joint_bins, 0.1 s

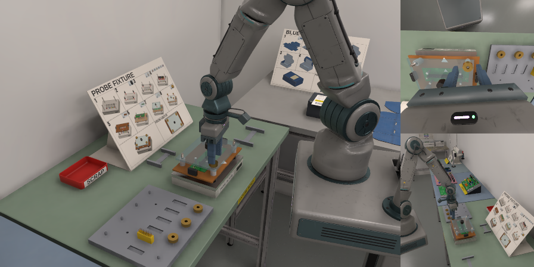R joints -37 25 -41 135 33 30 157, 406 6 133, -1 0 -100, 13 99 0, 42. Torso joints 611. Base. Camera 204 920 725, 23 -84 -48, -97 -26 0

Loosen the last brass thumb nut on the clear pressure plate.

132 132 133 127 133 126 125 98 128 128 128 128
